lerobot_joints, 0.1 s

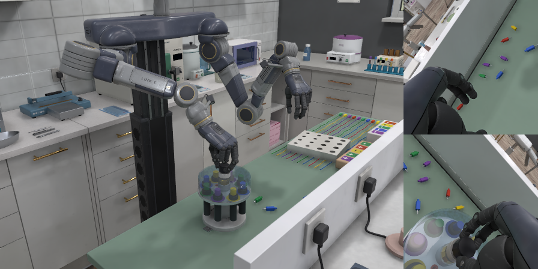R joints 40 101 -110 98 71 -39 45, 540 -116 188, 0 0 -100, 90 43 0, 18, tips 17 27 124, 27 63 126, 3 58 124, -10 42 57, -22 42 51. L joints 29 36 -6 112 31 -115 -22, 462 280 247, 0 0 -100, -94 35 0, 46, tips 15 -16 125, 24 -77 126, 6 -77 126, -10 -40 66, -21 -39 60. Torso joints 703. Base. Camera 1278 -728 677, -75 54 -38, 59 80 -2
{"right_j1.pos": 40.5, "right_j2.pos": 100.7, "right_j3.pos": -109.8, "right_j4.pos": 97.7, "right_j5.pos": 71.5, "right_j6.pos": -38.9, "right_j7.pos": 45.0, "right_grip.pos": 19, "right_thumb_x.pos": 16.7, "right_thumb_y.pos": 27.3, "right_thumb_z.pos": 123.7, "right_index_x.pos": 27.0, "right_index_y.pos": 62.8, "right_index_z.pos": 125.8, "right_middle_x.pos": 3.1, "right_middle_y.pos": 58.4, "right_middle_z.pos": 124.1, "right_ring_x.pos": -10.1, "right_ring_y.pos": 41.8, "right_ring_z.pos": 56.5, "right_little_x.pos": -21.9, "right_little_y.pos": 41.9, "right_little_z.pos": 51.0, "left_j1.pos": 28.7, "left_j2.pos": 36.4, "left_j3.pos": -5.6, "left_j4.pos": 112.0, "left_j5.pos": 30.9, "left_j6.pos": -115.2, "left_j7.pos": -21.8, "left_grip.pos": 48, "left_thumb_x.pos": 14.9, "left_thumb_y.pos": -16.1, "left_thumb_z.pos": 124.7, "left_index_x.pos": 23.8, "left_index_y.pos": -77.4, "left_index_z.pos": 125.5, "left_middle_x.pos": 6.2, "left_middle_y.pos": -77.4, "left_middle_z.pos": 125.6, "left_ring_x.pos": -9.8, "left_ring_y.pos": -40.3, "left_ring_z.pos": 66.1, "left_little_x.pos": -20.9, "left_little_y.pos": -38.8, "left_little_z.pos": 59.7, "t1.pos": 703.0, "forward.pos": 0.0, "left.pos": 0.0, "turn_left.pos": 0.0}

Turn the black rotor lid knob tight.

{"right_j1.pos": 35.5, "right_j2.pos": 101.6, "right_j3.pos": -110.1, "right_j4.pos": 100.2, "right_j5.pos": 60.2, "right_j6.pos": -51.3, "right_j7.pos": 73.8, "right_grip.pos": 3, "right_thumb_x.pos": 21.8, "right_thumb_y.pos": 66.3, "right_thumb_z.pos": 104.8, "right_index_x.pos": 19.5, "right_index_y.pos": 36.9, "right_index_z.pos": 114.6, "right_middle_x.pos": 4.7, "right_middle_y.pos": 44.4, "right_middle_z.pos": 116.0, "right_ring_x.pos": -10.2, "right_ring_y.pos": 41.9, "right_ring_z.pos": 56.4, "right_little_x.pos": -21.4, "right_little_y.pos": 41.6, "right_little_z.pos": 51.2, "left_j1.pos": 28.7, "left_j2.pos": 36.5, "left_j3.pos": -5.6, "left_j4.pos": 112.0, "left_j5.pos": 31.0, "left_j6.pos": -115.3, "left_j7.pos": -21.8, "left_grip.pos": 49, "left_thumb_x.pos": 15.1, "left_thumb_y.pos": -16.2, "left_thumb_z.pos": 124.9, "left_index_x.pos": 23.8, "left_index_y.pos": -76.9, "left_index_z.pos": 125.6, "left_middle_x.pos": 6.2, "left_middle_y.pos": -77.4, "left_middle_z.pos": 125.6, "left_ring_x.pos": -9.9, "left_ring_y.pos": -40.4, "left_ring_z.pos": 65.2, "left_little_x.pos": -20.6, "left_little_y.pos": -38.6, "left_little_z.pos": 59.7, "t1.pos": 702.1, "forward.pos": -0.1, "left.pos": 0.0, "turn_left.pos": 0.0}
